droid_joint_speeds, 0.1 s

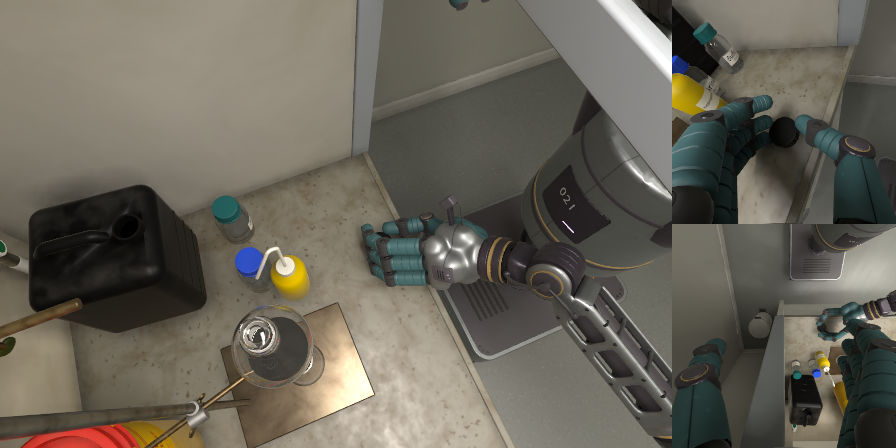R joints 14 -9 16 105 -18 85 -86, 445 -327 1421, 0 0 -100, 0 100 0, 202, tips 0 -119 232, 37 116 235, 0 116 235, -37 116 235. L joints 67 104 66 137 -149 53 95, 593 -91 937, 54 -63 -55, -84 -41 -36, 38, tips 0 34 231, 37 -31 234, 0 -32 234, -37 -37 234. Torso joints 171. Camera 796 168 1786, -13 -36 -93, -93 37 -2

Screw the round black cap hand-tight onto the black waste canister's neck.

[0.00, 0.00, 0.00, 0.00, 0.00, 0.00, 0.00, 0.00, 0.000, 0.000, 0.000, 0.000, 0.000, 0.000, 0.000, 0.000, 0.000, 0.000, 0.000, 0.000, 0.00, 0.00, 0.00, 0.00, 0.00, 0.00, 0.00, 0.83, 0.000, 0.000, 0.000, 0.000, 0.000, 0.000, 0.000, 0.000, 0.000, 0.000, 0.000, 0.000, 0.000]
